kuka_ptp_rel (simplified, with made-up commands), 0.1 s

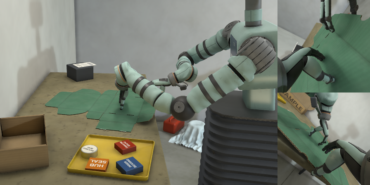R joints 54 37 -73 127 29 -113 122, 440 -39 35, 40 5 -92, 91 10 40, 64, tips 14 -1 104, 18 75 106, 3 76 105. L joints 51 12 -19 77 79 -96 -19, 562 25 15, 12 1 -99, -18 98 -1, 61, tips 11 -2 104, 16 -74 105, 4 -75 105. Torso joints 221. Base. Camera 307 1300 537, 13 -93 -34, -99 -15 4

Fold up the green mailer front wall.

R: PTP_REL {A1 0.51, A2 -0.60, A3 3.75, A4 -0.96, A5 6.40, A6 -2.66, A7 -0.42}
R: GRIP(50.4)
R: SET_thumb({thumb_x 0.0, thumb_y 1.0, thumb_z -0.4})
L: PTP_REL {A1 0.04, A2 0.01, A3 -0.01, A4 0.04, A5 0.01, A6 -0.05, A7 0.07}
L: GRIP(57.8)
L: SET_index({index_x -0.1, index_y 1.3, index_z -0.3})
